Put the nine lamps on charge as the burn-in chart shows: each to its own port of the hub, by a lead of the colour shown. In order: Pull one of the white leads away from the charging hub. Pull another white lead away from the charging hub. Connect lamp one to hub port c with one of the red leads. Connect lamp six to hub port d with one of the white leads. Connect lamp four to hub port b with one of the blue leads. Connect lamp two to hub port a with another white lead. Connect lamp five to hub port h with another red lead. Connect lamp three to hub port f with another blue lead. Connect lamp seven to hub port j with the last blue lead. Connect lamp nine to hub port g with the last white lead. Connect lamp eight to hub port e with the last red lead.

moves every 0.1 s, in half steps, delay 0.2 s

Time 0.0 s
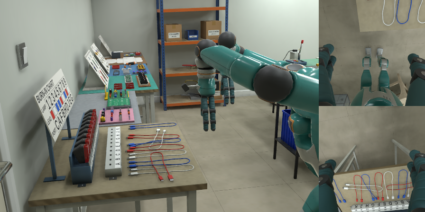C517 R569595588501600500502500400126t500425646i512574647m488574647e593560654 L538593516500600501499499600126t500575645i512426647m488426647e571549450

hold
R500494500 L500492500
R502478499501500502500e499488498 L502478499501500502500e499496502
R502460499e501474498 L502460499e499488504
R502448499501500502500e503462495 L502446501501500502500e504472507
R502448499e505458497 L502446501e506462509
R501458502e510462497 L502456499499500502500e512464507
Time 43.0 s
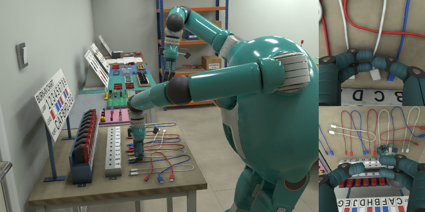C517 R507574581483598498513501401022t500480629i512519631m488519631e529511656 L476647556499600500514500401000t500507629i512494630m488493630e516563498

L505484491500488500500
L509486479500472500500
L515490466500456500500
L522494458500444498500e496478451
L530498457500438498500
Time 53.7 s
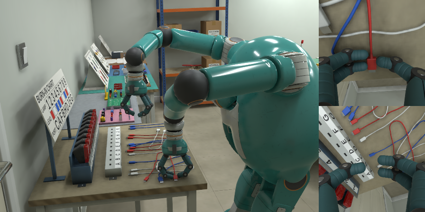C517 R477604560499600498595500468019t500481630i512517631m488517631e505532629 L510647514499599488600501495012t500515630i512487630m488486631e521551457

Li500504501
Li500504501
Li500504501
Lt500498500i500499501
Lt500493497i500503498m500504498
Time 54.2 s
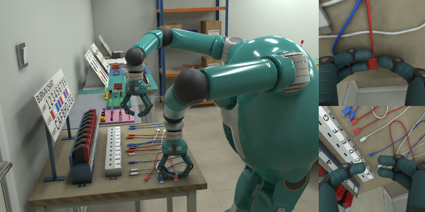C517 R477604560499600498595500468019t500481630i512517631m488517631e505532629 L510647514499599488600501495012t500517630i512492630m488486630e521551457

Lt500488494i500507496m500509496
Lt500486491i500510494m500511494
Lm500511495
Lt500487492i500510495
L500496500
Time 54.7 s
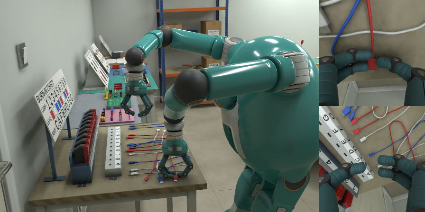C517 R477604560499600498595500468019t500481630i512517631m488517631e505532629 L510647514499599488600500495008t500514629i512493629m488487630e521551457

L498488500
L503470496
R500500498 L509454491
R502508488 L516444486t500486492i500511494m500512494e513454479
R504518472 L523446481
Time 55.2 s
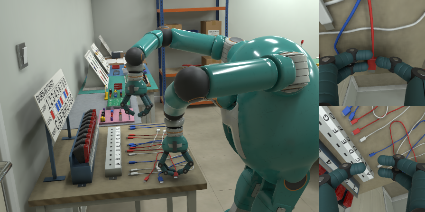C517 R477604560499600498595500468019t500481630i512517631m488517631e505532629 L511643513499599488600500495007t500514629i512493630m488487630e521549457

R508530453 L527454477
R511542433 L529466476
R511550417 L530472474
R512556407e485534411 L532476474
R515560399e491536402 L529482478
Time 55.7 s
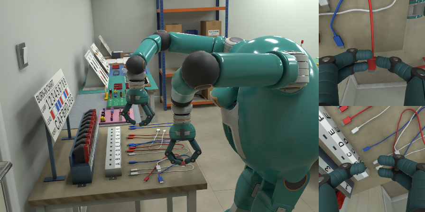C517 R478612547499600499595500468019t500481630i512517631m488517631e502536620 L518630508499599488600501495007t500514629i512493630m488487630e526539449

R515560397e499542399 L522488483
R515558403e506544404 L511494489
R511552413e514542411
R512546427e518538424
R509534443e518528440
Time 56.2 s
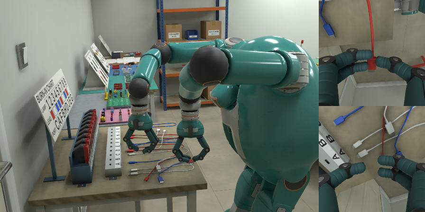C517 R482628520499600499595500468019t500481630i512517631m488517631e500547593 L523626503499599488600501495007t500514629i512493630m488487630e530535443

R504518468 L500502500500500498500
R501508490
hold
hold
R501514504499500496500
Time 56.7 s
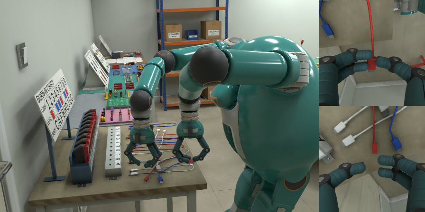C517 R484634510499600499595500468019t500481630i512517631m488517631e504554580 L523627503500599488600500495007t500514629i512493630m488487630e530536443

R505528507497500492500
R507536509497500492500
R505538511497500492500
R505534511497500492500
R505526507497498494500
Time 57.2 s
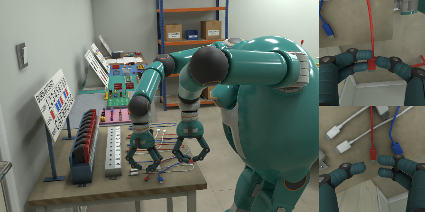C517 R485640512504600497595495468019t500481630i512517631m488517631e504558581 L523627503500599488600500495007t500514629i512493630m488487630e530536443

R501514504499500496500
hold
R500500500500500500500
hold
hold
R500502500
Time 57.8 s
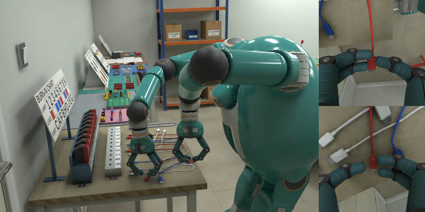C517 R486645513509599495594490468019t500481630i512517631m488517631e504563583 L523627503500599488600500495007t500514629i512493630m488487630e530535443

R500504500
R500506498
R500508498
R500508500
R500508500
R500508500
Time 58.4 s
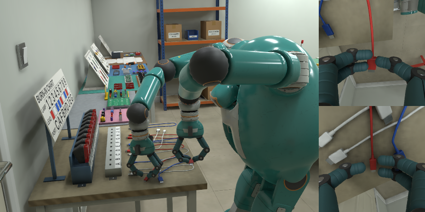C517 R486646513509599495594490469019t500481630i512517631m488517631e504563582 L523627503500599488600500495007t500514629i512493630m488487630e530536443

R500510500
R500510500
R500508500
R500508498
R500510498
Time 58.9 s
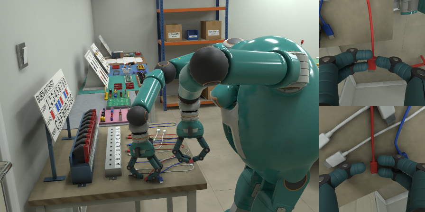C517 R486648513509599495594490468019t500481630i512517631m488517631e505565582 L523627503500599488600500495007t500514629i512493630m488487630e530536443

R500500500
R502498500
hold
hold
hold
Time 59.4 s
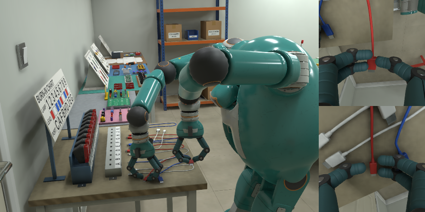C517 R486649513509599495594490468018t500482629i512517631m488517631e505565582 L523627503500599488600500495007t500514629i512493630m488487630e530536443

Rt500500501
hold
R500500500
hold
R498500500
R496500499
R494500499t500499501
R494500501500500502500
R500502502501500506500
R503504504503500508500t500499500
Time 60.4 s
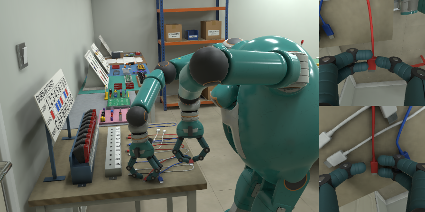C517 R485648512509599495594490469018t500482630i512517631m488517631e505565582 L523627503500599488600500495007t500514629i512493630m488487630e530536443

R505504505505500511500
R505504505505500511500
R504504503
R502502502500500502500
hold
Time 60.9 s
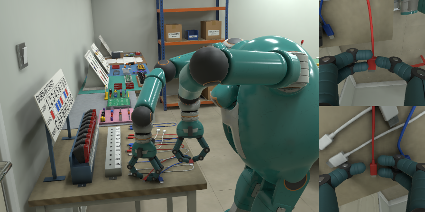C517 R486649513501600498595499468019t500481630i512517630m488517631e504563582 L523627503500599488600500495007t500514629i512493630m488487630e530536443

hold
Ri500501501
Rt500505500i500496501m500495500
R500504500
R500506500t500505500i500495500m500495500
Rt500504500i500495500m500495500
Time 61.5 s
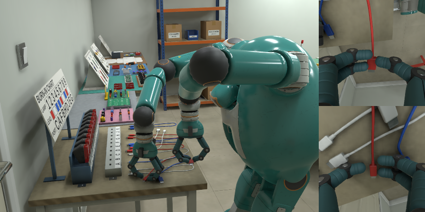C517 R486649514500600498595500468017t500482630i512516630m488516631e504563583 L523627503500599488600500495007t500514629i512493630m488487630e530536443

Rt500501500m500498500
Rt500498500i500496501m500501500
R500506500502500500500i500496501m500501500
Ri500496500
Ri500496500
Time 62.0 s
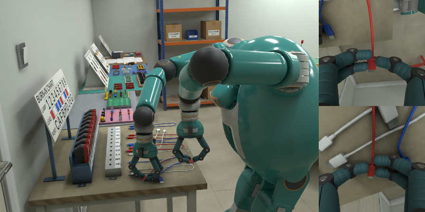C517 R486649514500600498595500468008t500486629i512510630m488512631e504563582 L523627503500599488600500495007t500514629i512493630m488487630e530536443

Rt500501500i500501500
Rt500506497i500497498m500496498
Rt500511494i500493496m500491496
Rt500513493i500490495m500489495
hold
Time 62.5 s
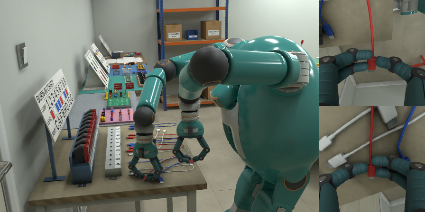C517 R486649514499600498595500468007t500486629i512508629m488512630e504563582 L523627503500599488600500495007t500514629i512493630m488487630e530536443

Rt500511494
R498502500i500490495m500489495
R500496500t500511494
R498490502
R489484505498506500500
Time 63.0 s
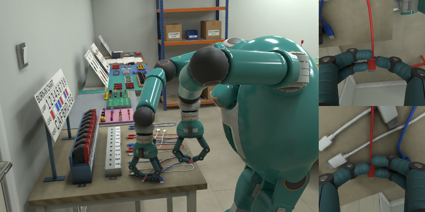C517 R486649514499600499595500468004t500488628i512507629m488511630e504563582 L523627503500599488600500495007t500514629i512493630m488487630e530536443

R481480510498514500500
R467476518500524500500t500512493i500489494m500489494
R458476527500532500500
R460476531500534500500 Lt500489494i500509496m500509496
R463476536500532498500t500512492i500488493m500488493 Li500508496
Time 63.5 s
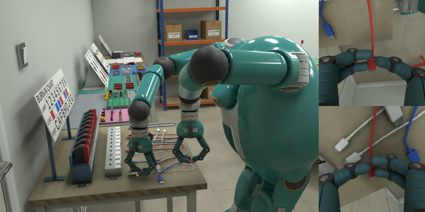C517 R480644517499600498590500456002t500489628i512507630m488510631e503561584 L523627503500599488600500495007t500514629i512493630m488487630e530535443

R471476541500532498500e492478531
R476478547500532500500e491474541 L498498500500502500500i500509495
R479476554500532500500e490476549 L494488499500504500500
R483476556500530500500e491480551 L486476500500506500500
R485474551500526500500e496478546 L474462499500510500500
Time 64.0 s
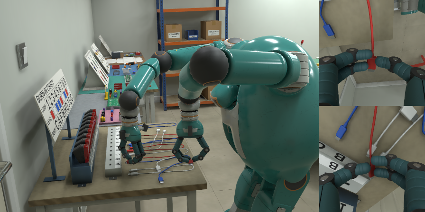C517 R472637528499600499572500430002t500489628i512507631m488510631e501556593 L523626503500599488600500494007t500514630i512493631m488487631e530535443

R491468539500518500500 L468452496500514500500
R498456528500512498500 L464446495500518500500
R505440521500506498500 L462444497500520500500
R512420520500504500500 L456440496500522500500
R520408519500504500500 L452438498500526500500
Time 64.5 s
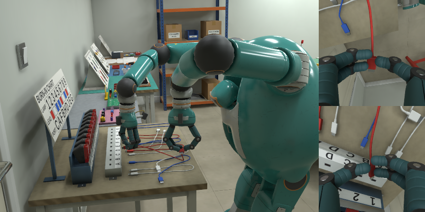C517 R469629539499600499557500418002t500489628i512506631m488510631e500549605 L516616502498599488599500483007t500514630i512492632m488487631e533529442

R524400515e508436529 L448434497500530500500
R526396514500502498500e511434526 L442430496500534500500
R524400513e513442522 L444432497500534500500
R525408511500502498500e514450518 L448438497500532500500
R521424507 L456450496500526500500
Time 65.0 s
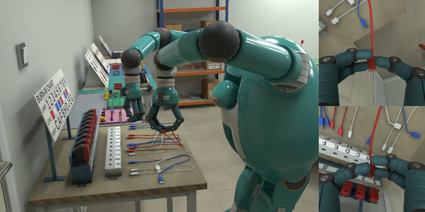C517 R475601544498600499555500416002t500489628i512506631m488510631e501534614 L501596501495599489589500455007t500513630i512492632m488487631e536521442

R515444506 L468464498500520500500
R508470501 L482482498
R502492500 L494494499500504502500
hold
R500500500
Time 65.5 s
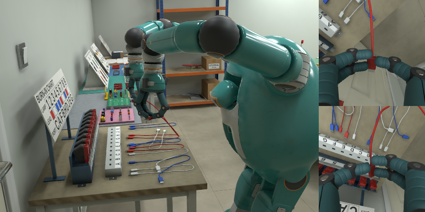C517 R479585546499600499554500416002t500489628i512506631m488510631e504524617 L492585501493599491580500439006t500513630i512493632m488487631e536518443

hold
hold
hold
hold
hold
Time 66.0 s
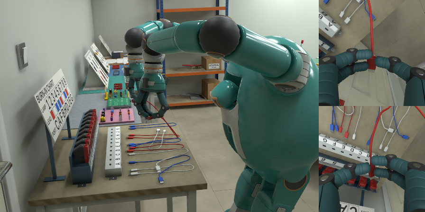C517 R479585546499600499554500416002t500489628i512506631m488510631e504524617 L492585501492599491579500439006t500513630i512492632m488487631e536518443

R499520490500476500500 L524514517500484500500
R501540478502448500500 L548526536500468498500e492492517
R502554472502434500500 L561534544500460498500
R500560468500428502500 L569538545500456500500t500488493i500511493m500511494
R501570464500428502500e488542470 L573544544500454500500t500487492i500512493m500512494
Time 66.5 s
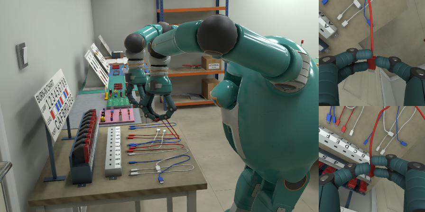C517 R479590543499600499569500428002t500489628i512506631m488510631e503527615 L497588505494599490586500449006t500513630i512492632m488487631e535518445

R501570462500428502500e491540464 L569544541500454500500t500485491i500513492m500513493
R501572460500434502500e493544461 L564546539500458500500
R501574460500442502500e495546459 L554548533500462500500t500485490
R503574462500458500500e497546459 L541548524500472498500i500514491m500514492
R503570462500474500500 L526544514500482498500t500486491i500513492m500513493
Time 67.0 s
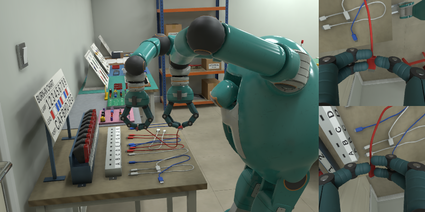C517 R479610532500600498600500492002t500489628i512506631m488510631e500539605 L518601517498599488600500491006t500513630i512492632m488487631e530518453

R503568462500488502500 L514544500t500489493i500511493m500511494
R503568460 L506546487500498500500
R503568460 L501546474e500520486
R503566462 L503546464
R502560466 L503544460
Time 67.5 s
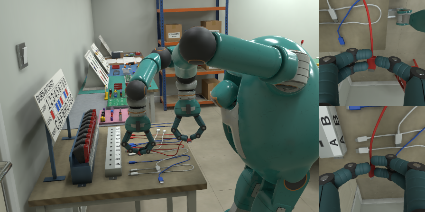C517 R480630521500600498600500509002t500489628i512506631m488510631e501552593 L523614518501599487600500503007t500513630i512492632m488487632e525525457

R504552470 L505542460
R503538474 L505532464
R503530476 L504524472
R501526480 L502512484
R502524482 L501504496
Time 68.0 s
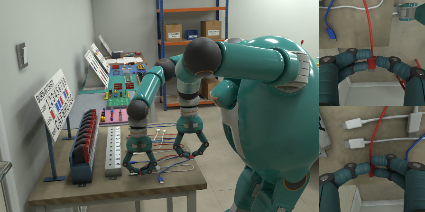C517 R481644513500600498600500509002t500489628i512506631m488510631e504562582 L524625508501599488600500503007t500513630i512492632m488487632e527531450

R502516486
R501510492
R499504496
hold
hold
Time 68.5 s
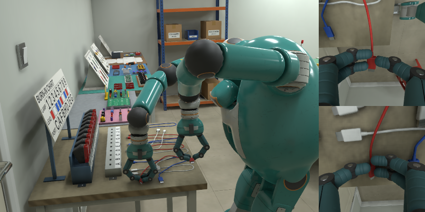C517 R482648509500600498600500509002t500489628i512506631m488510631e507566577 L524626506501599487600500503007t500513630i512492632m488487632e528532448

hold
R500500500
hold
hold
hold
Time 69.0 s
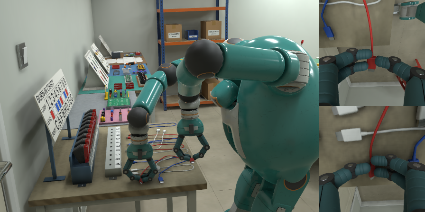C517 R482648509500600498600500509002t500489628i512506631m488510631e507566577 L524626506501599487600500503007t500513630i512492632m488487632e528532449

hold
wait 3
Rm500487493
Rt500511494i500491494m500490494
Rt500503498i500499497m500497497
Rt500495501i500508499m500505499
